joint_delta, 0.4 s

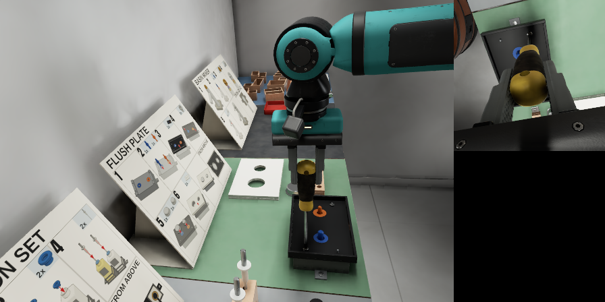R joints 30 1 92 0 87 79, 589 -305 226, 0 0 -100, 94 -33 0, 31. Camera 772 186 552, -8 -89 -45, -98 15 -10

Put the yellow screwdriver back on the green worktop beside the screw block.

R543493473431517466492
